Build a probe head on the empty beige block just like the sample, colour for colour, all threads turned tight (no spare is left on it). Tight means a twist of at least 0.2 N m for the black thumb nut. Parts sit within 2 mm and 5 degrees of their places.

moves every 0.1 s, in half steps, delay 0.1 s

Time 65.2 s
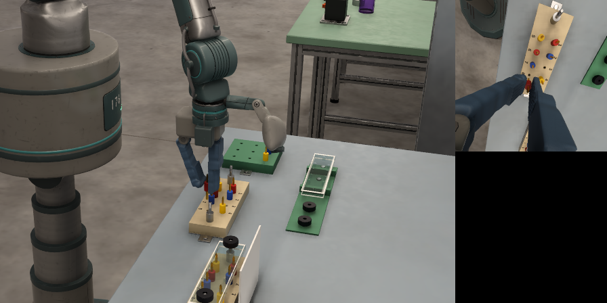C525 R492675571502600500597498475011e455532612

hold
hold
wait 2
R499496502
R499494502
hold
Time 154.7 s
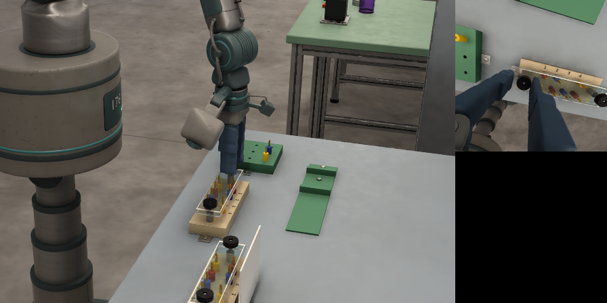C525 R501676597500600500477500403033e464529625

R511498502498398500500
R512498506498394500500
R510498508500394500500
R509498510500394500500
R506498512500394500500
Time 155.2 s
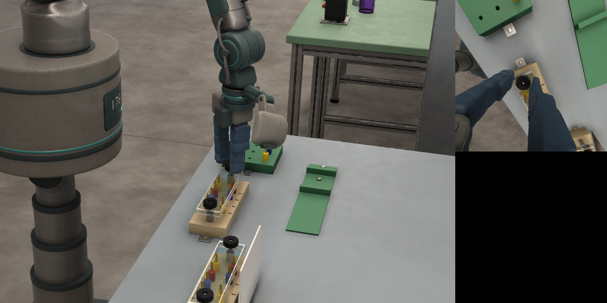C525 R505676597500600500566500425033e465530626

R505496514500396500500
R502496515500396500500
R500496517500394500500
R497498517500394500500
R496498516500396500500
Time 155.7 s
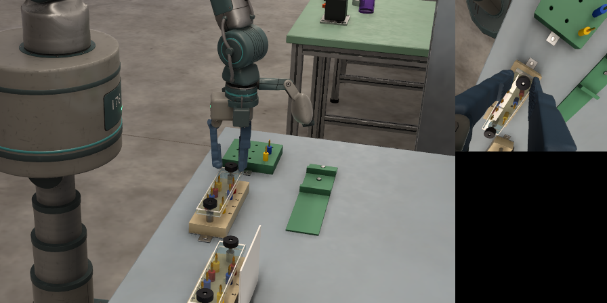C525 R506676601499600500599501513033e466529628

R493498513500396500500
R491498511500396500500
R488500506500414500500
R489502503500438500467
R491502501500466500500
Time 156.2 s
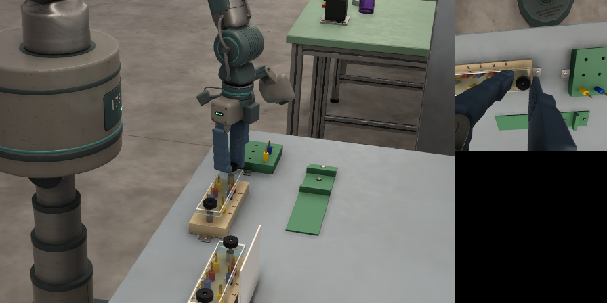C525 R504676603500600500553500585033e466528629

hold
hold
hold
R500498500500524500500
R504498498500552500500
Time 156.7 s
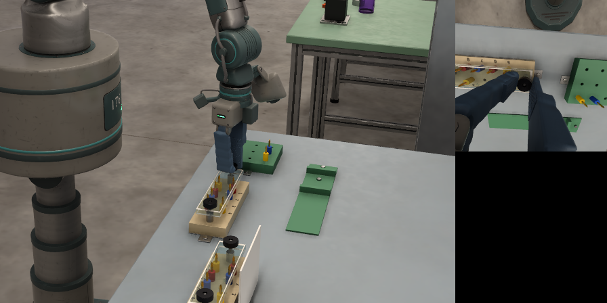C525 R503677603500600500546500589024e466529629

R504498495500580500500
R504498492500600500500
R503498491500612500500
R499498490498614499500
R497498490498606499500
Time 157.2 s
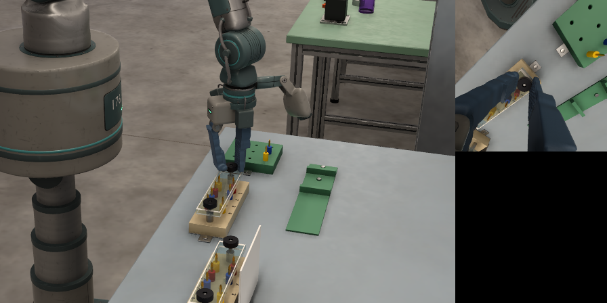C525 R505677601500600501597500523024e466530628

R495498491498594500500
R494498494500574500500
R493498497500552500500
R493498498498540501500
R493498499498536501500
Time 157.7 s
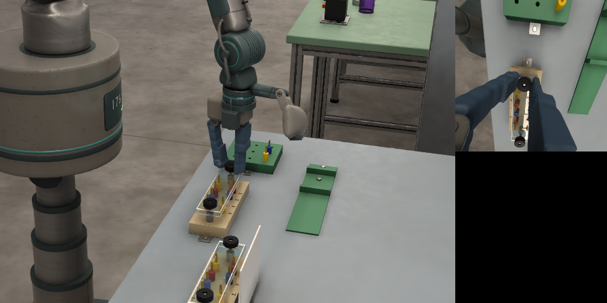C525 R505677599500600500589500455024e466530627

R493498499500536500500
R493498500500536500500
R492498499500536500500
R492498499500536500500
R492498500500536500500
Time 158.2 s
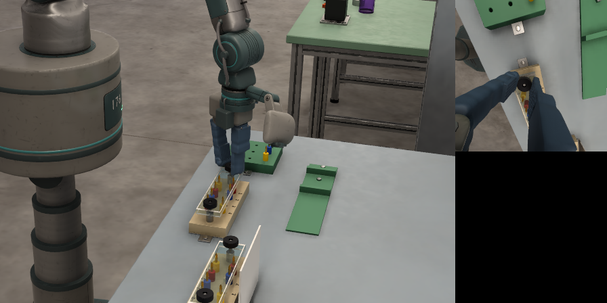C525 R504677598501600500568500427024e465530626

R492498501500536503500
R492498501500536503500
R492498502500536500500
R492498502500536500500
R490498502502536501500
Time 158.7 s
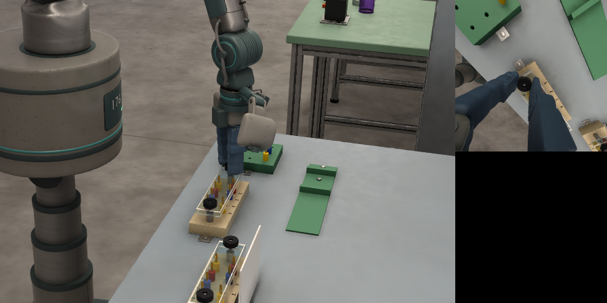C525 R504677597501600500540499408024e465530626

R490498503502536501500
R491498503502536501500
R491498502501530502500
R493498503502520502500
R500498502500490500500
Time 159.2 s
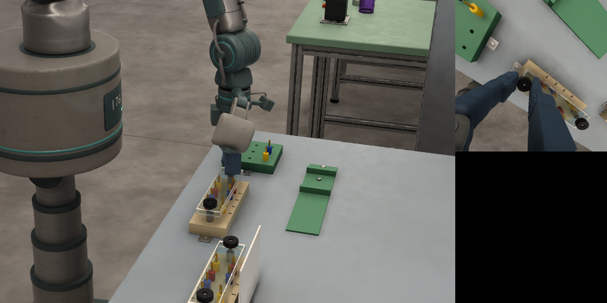C525 R503677597500600500512500401024e464530626

hold
hold
hold
hold
R495498503500512498500
R493498505502524498500
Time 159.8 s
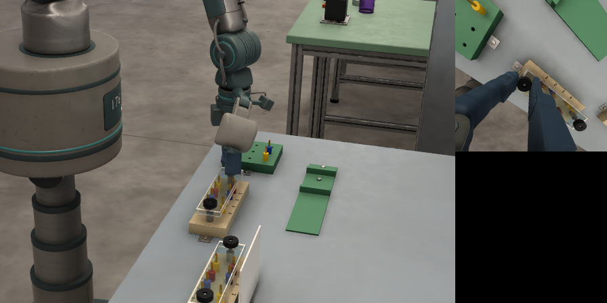C525 R503677597500600499517499401024e465530626

R493498505502520500500
hold
hold
R498496502500500500500
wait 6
R498498502
R498498502500500500510
R498498502500500500509
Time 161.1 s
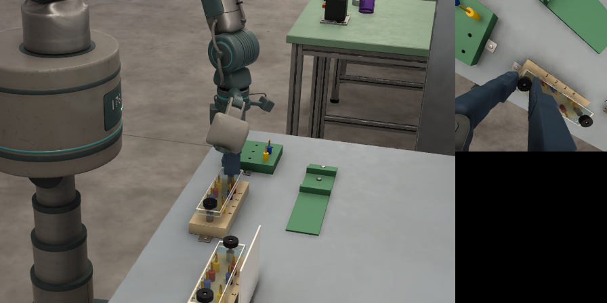C525 R503677597501600500507499400024e464529626

hold
hold
hold
R498494502
R498492500500502500500
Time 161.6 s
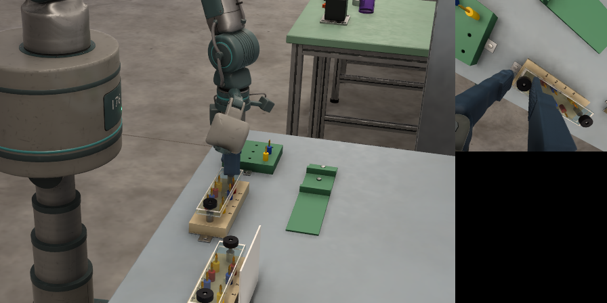C525 R503677597501600500507500400033e464529625

R496480500502504500500
R496464500
R498448500500488500500
R502440498498466500540
R505438492498438500540
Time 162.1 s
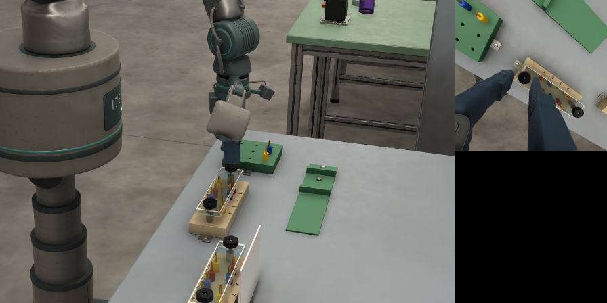C525 R502669596501600500512500401033e461525627

R508440487500412502540
R512442481499398502523
R516446477498394499500
R517454475498400499500
R515460477500412500500
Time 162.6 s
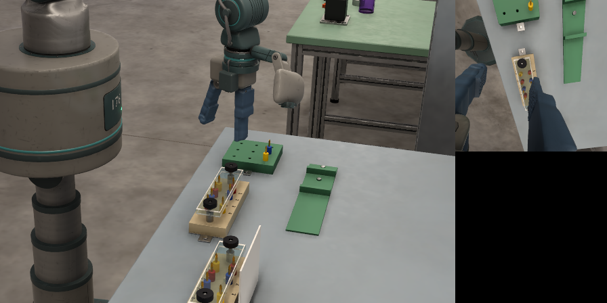C525 R506654591501600500582499443075e456519630

R510472485500440500500
R504486494500474500500
hold
hold
hold
hold
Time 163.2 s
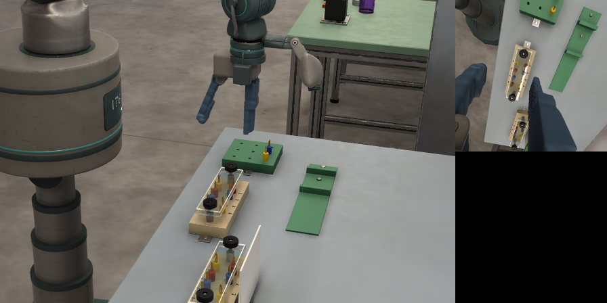C525 R508650588500600501597500476075e455518630

hold
R497498503
hold
hold
hold
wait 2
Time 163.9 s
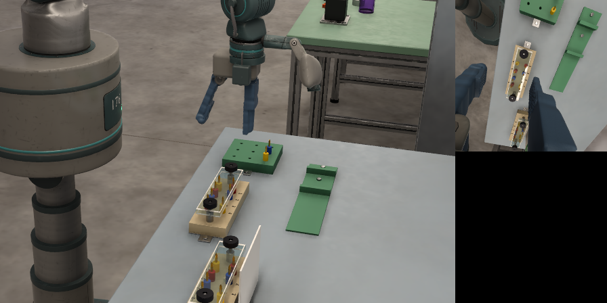C525 R508650588501600501597500476075e455518630

hold
hold
hold
hold
hold
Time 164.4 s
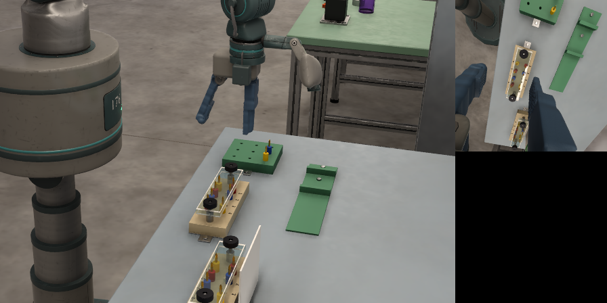C525 R508650588501600501597500476075e455518630

done
